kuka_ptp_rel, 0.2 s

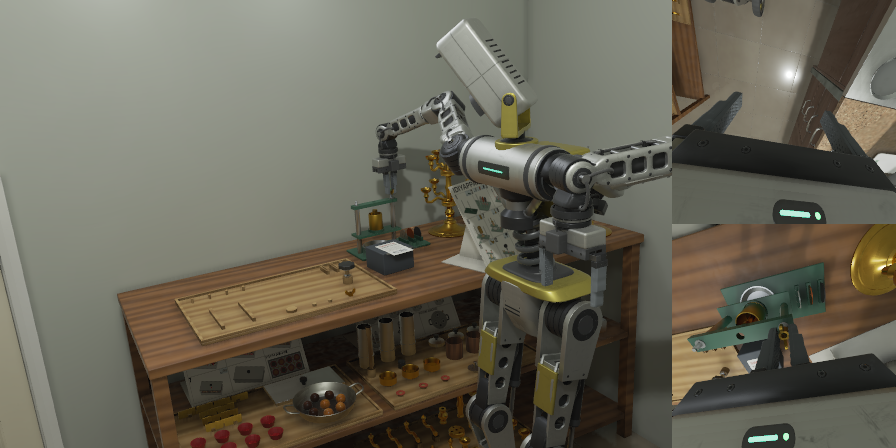R joints 54 127 -96 65 -54 69 20, -4 -735 216, 0 0 -100, -100 -1 0, 14. L joints 33 114 -30 118 110 -86 15, 286 443 299, 0 0 -100, 0 100 0, 110. Torso joints 486. Base. Camera 1091 1279 774, -38 -88 -28, -90 42 -9

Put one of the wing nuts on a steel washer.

R: PTP_REL {A1 0.29, A2 -0.26, A3 -0.64, A4 0.09, A5 0.02, A6 -0.56, A7 0.05}
R: GRIP(6.6)
